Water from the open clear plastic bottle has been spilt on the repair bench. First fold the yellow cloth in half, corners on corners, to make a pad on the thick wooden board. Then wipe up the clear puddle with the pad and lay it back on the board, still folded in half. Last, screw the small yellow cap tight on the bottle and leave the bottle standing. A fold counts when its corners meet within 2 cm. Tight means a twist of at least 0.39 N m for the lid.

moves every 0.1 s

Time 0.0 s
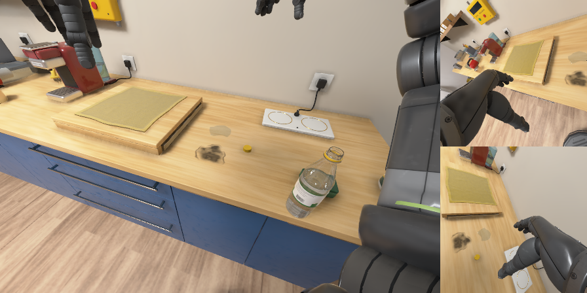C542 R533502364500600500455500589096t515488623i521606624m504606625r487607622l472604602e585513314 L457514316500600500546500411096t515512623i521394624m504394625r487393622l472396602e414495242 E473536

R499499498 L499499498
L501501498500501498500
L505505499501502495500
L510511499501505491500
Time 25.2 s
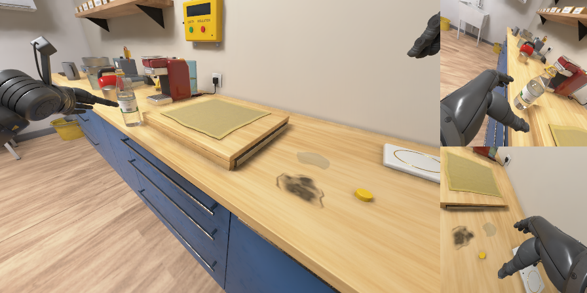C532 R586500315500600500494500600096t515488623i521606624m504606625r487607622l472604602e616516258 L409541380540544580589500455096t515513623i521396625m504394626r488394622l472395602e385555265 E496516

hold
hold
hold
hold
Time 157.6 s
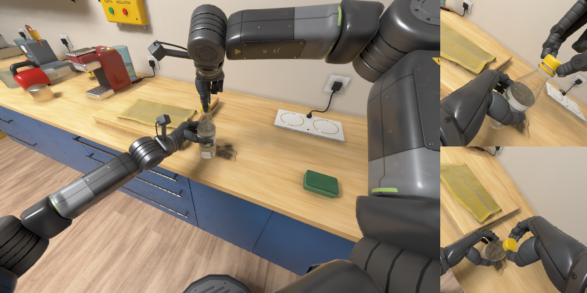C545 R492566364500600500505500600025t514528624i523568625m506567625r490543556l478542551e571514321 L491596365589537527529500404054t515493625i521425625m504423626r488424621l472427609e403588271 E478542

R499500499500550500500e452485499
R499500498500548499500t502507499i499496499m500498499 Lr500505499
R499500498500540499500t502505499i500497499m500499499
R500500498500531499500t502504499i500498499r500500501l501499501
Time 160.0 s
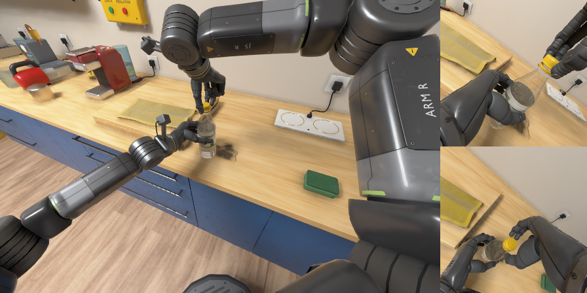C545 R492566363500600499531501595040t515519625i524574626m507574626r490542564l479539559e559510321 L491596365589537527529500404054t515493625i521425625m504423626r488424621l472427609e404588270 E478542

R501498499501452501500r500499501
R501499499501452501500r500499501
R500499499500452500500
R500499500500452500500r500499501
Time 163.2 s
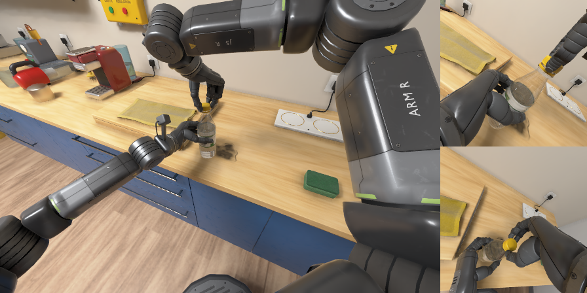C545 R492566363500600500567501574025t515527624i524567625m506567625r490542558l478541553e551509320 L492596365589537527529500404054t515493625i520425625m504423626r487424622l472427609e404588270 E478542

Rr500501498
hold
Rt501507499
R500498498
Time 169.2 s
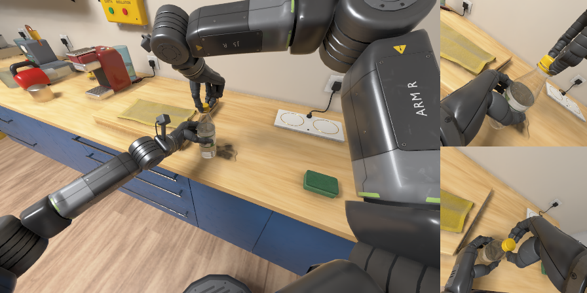C545 R491566363500600500555500583026t513525624i524568626m507564625r490542557l478541552e553509321 L491596365589537526529500404054t515493624i521425625m504423625r488424622l472427609e403588270 E478542

Rt500498500i500502500m500502500
Rt501498500i500503500m500503500
Rt501497500i500503500m500503500
Rt501495500i500505500m500507500r500499502l501500502
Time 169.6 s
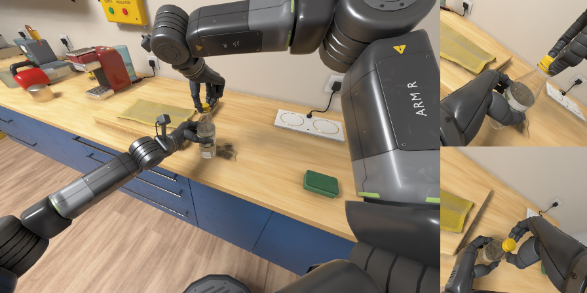C545 R491566363500600500555501583032t514523624i524571626m507568625r490542558l478541553e553509321 L491596365589537527529500404054t515493624i521425625m504423625r488424622l472427609e403588270 E478542

Rt501497500m500507500r500499505l500500503
Rl501499505
Rr500500504l500499503
R500498499500492500500t501499501r500500502
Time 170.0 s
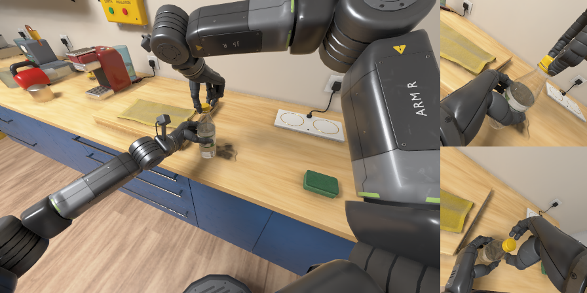C545 R491566363500600500555501583039t514520624i524574626m507574625r490541563l478540557e553509321 L491596365589537527529500404054t515493624i521425625m504423625r488424622l472427609e404588270 E478542

R500499499500477500500r500500502l500500502
R501499499500465500500e533503499
R502499498500461500500r500500502l501500501
R501498498501469500500r500499501l501500501
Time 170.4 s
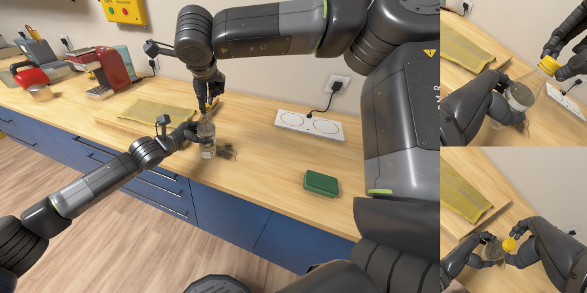C545 R492566363500600500511500599040t515519625i524574626m507574625r490541565l478540559e564511320 L491596365589537527529500404054t515493624i521425625m504423625r488424622l472427609e403588270 E478542

R500498499501484501500r500499501l501499501
R499499499
hold
hold
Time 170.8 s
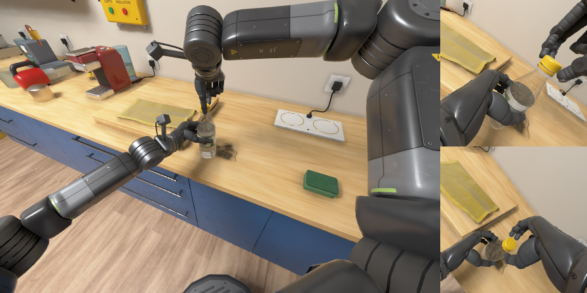C545 R492566363500600500503500600040t515519625i524574626m507574625r490540566l479539560e569512320 L491596365589537527529500404054t515493624i521425625m504423625r488424622l472427609e403588270 E478542

Rt500504500i500497500m500498501
Rt500509500i500491500m500492501
Rt500503500i500496500m500497500
Rt501513497i499493499m500494498r500500499l500500499
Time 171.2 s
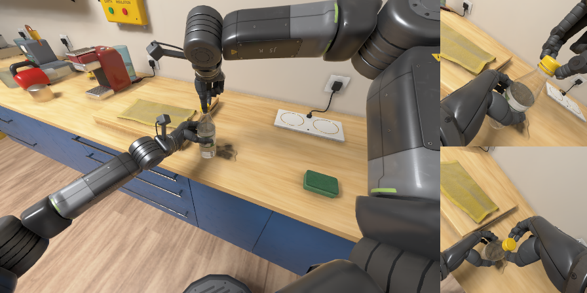C545 R492566363500600500503500600029t515525625i524569626m507569625r490540566l479539560e569512320 L491596365589537527529500404054t515493624i521425625m504423625r488424622l472427609e403588270 E478542

Rt502527491i498487496m499488495r500500497l500500497
Rt505541481i497479493m499481492l501500497
Rt505540480i497476491m499482492r500500497
R499498499500504500500t506538482r500500497l501501497
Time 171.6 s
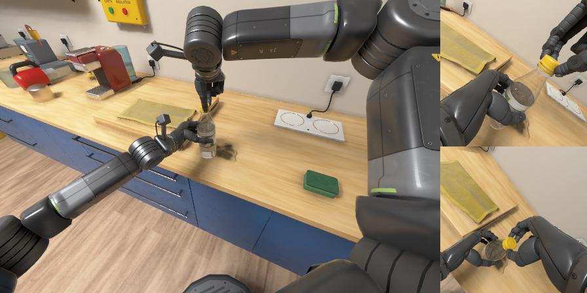C545 R492566363500600500503500600021t514531623i524568625m506565624r490540563l479539557e569512320 L491596365589537527529500404054t515493624i521425625m504424625r488424622l472427609e403588270 E478542

R499498499500509500500t505530488i497480494m500487495
R499498498500515500500t505528489i497481494r500500497
R499498498500519499500m499488496r500501497l500500498
R499498498500521499500t508531487m499486494l500500498
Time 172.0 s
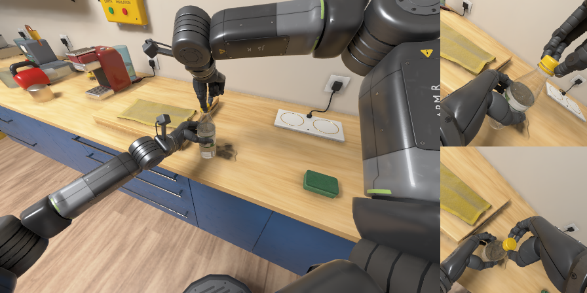C545 R492566363500600500525500597022t510530623i525567625m506566625r490541559l479540554e564511320 L491596365589537526528500404054t515493624i521425625m504424625r488424622l472427609e403588270 E478542

R499498499500520500500t510533486i496480494m499485494r500501497l500500498
R500498499500517500500t512534485i496480493m499484493l500501498
R500498498500513500500t513533486i496481493r500501498
R500498498500508500500t514531487i496482494m500485494
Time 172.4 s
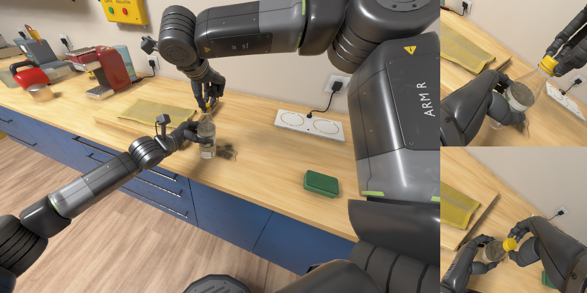C545 R491566363500600500545500589020t509530623i525566625m505565624r490542557l478541551e557510321 L491596365589537526528500404054t514493624i521425625m504424625r488424622l472427609e403587270 E478542

Rt514529489i496483494m500487495r499501499l500501499
Rt515528489m500488495r499502499
Rt515524491i496485495m500490496
Rt516525491r500501500
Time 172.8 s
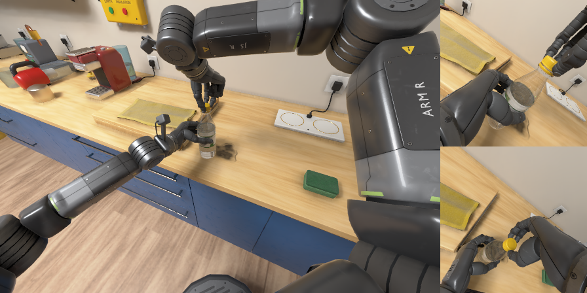C545 R491566363500600500546500589022t511529624i525567625m506566624r490543556l478542551e557510321 L491596365589537526528500404054t514493624i521425625m504423625r488424622l472427609e403587270 E478542

hold
Rt514527489i496484494m500489495
R500497499
Rt514529488i496482494m499488495
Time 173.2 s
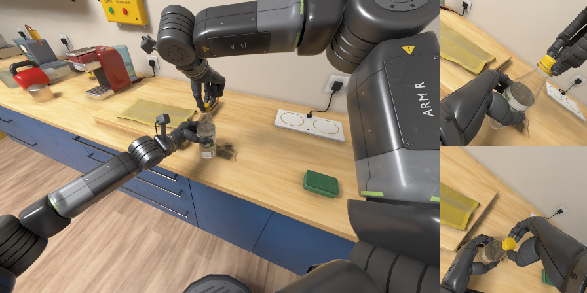C545 R492566363500600500546500589022t513529624i524568625m506564624r490543556l478542551e557510321 L491596365589537526528500404054t515493624i521425625m504423625r488424622l472427609e403587270 E478542

Rt514533486i496479493m499487495
Rt513537483i496477492m499486494
hold
Rt513533485i497478492m500489495
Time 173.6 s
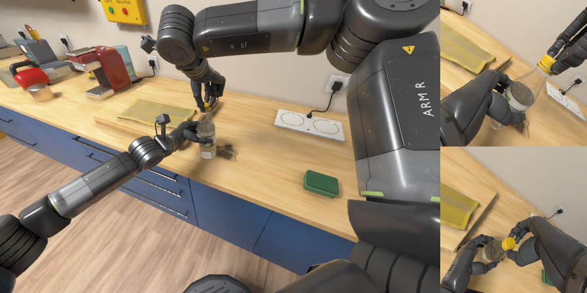C545 R492566363500600500546500589021t514530624i524568625m505563624r490543556l478542551e557510320 L491596365589537526528499404054t515493624i521425625m504423626r488424622l472427609e403587270 E478542

R500498499500506500500t513532486i497479492e493497498
R500498499500514500500t513531487i496479493m500490496
R499498499500515500500t512530487m500491496
R499498499500510500500t513529488
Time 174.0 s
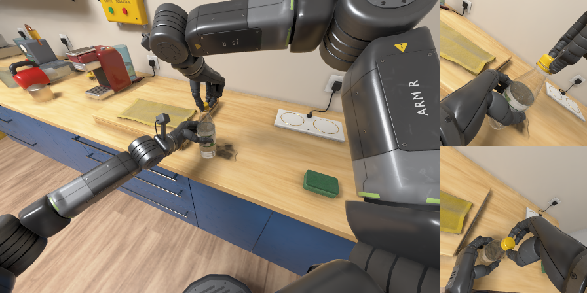C545 R491566363500600500558500581019t514530624i524568625m505561623r490543556l478542551e553509320 L491596365589537526528499404054t515493624i521425625m504423626r488424622l472427609e403587270 E478542

R500498499t513528488i496480493m501495497
Rt513527489m501495498
hold
Rt508519493i499485496m500499500
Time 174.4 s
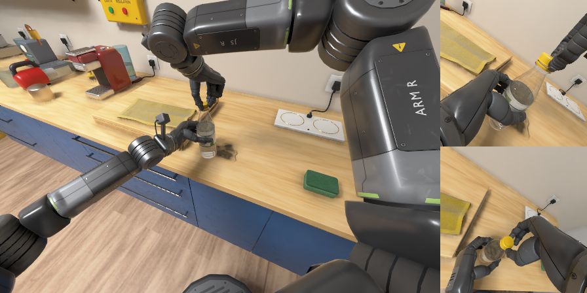C545 R492566363500600500560500580017t517531624i522568625m506557622r490543556l478542551e552509320 L491596365589537526528499404054t517492624i520424625m504423626r488424622l472427609e403587270 E478542

Rt501506499i500495499m500502501
Rt498499500i501500500m500503501
Rt498498500i500501500m500503501
Rt500498500i500502500m500504500 Lt497469495i501516497r500505499
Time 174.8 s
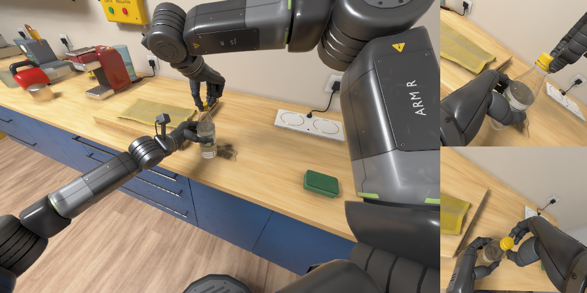C545 R492566363500600500560500580022t514528624i523570626m506560623r490543556l478542551e552509320 L491596365589537526529499404054t517492624i521424625m504423626r488425622l472427609e403587270 E478542

Rt501498500i500502500m500504500
Rt501493500i500505500m500507501r500499501l500499501
Rt501490500i500505500m500510502r500500503l501497503 Lt496469495
Ri500503500r500499504l500499504
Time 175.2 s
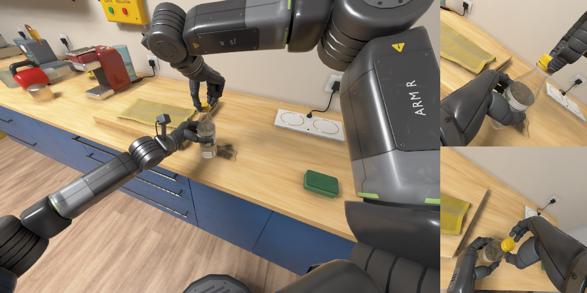C545 R491566363500600500560500580037t515520624i523575626m506569624r490543558l478540552e552509320 L492596365589537527529500404054t515493624i522425625m504423626r488424622l472427609e403588270 E478542

Rt500497500i500500499m500506501r500497505l500499503
R500499498500498500500m500503501r500498506l501500505
R500499498500492500500i500499500r500500504
R500498499500484500500r500501503l501500504
